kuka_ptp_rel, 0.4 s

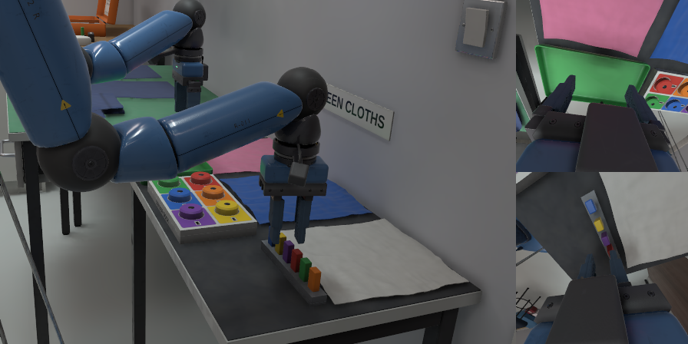R joints -8 12 95 0 -107 -70, 501 -156 79, 0 0 -100, 98 -21 0, 29. L joints 25 18 95 0 -113 -25, 492 407 130, 0 0 -100, 0 -100 0, 94. Torso joints 670. Base. Camera 127 -882 472, 38 86 -34, 92 -38 7

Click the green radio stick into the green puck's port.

R: PTP_REL {A1 4.69, A2 1.46, A3 -3.35, A4 0.21, A5 2.12, A6 -16.65}
